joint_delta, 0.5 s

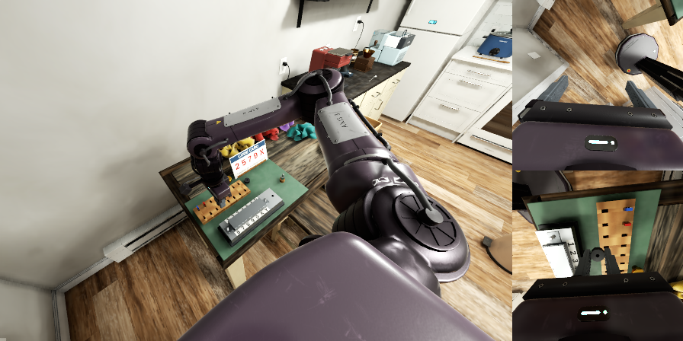R joints 97 42 -113 102 -71 1 61, 468 -193 97, 0 0 -100, 100 -2 0, 25. L joints 155 38 -143 102 -76 44 89, 468 275 366, 0 0 -100, -74 -67 0, 110. Torso joints 841. Base. Head -42 48. Camera 115 -52 660, 50 -45 -74, -67 -75 0

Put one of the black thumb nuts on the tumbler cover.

R490518507669490442643476 L498500500500501499501500 T501 B500500500
